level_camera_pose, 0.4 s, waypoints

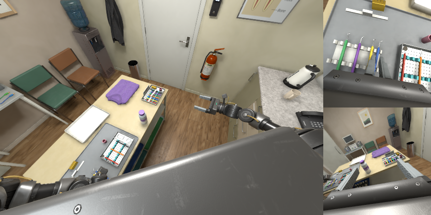R 252 583 441, -87 16 48, 50 14 86, 110. L -411 823 30, -49 84 22, 40 -1 92, 12. Base. Camera 881, 0 83 56, 100 0 0
R563646360413516548550514586110 L397706258451584522540499592012 B500500500

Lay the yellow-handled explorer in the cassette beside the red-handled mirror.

L395709253447582523540500591012
